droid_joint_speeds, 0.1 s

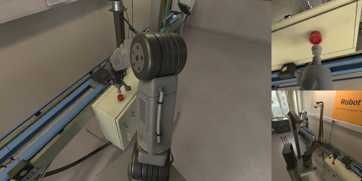R joints 46 19 32 116 -13 48 -22, 449 -125 66, 0 0 -100, -28 96 0, 40. Torso joints 486. Base. Head -38 48. Camera 2 103 630, 53 -41 -74, -62 -79 0

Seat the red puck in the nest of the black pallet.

[-0.02, 0.09, -0.04, 0.01, -0.06, -0.09, 0.02, 0.00, 0.000, 0.000, 0.000, 0.00, 0.00, 0.00]
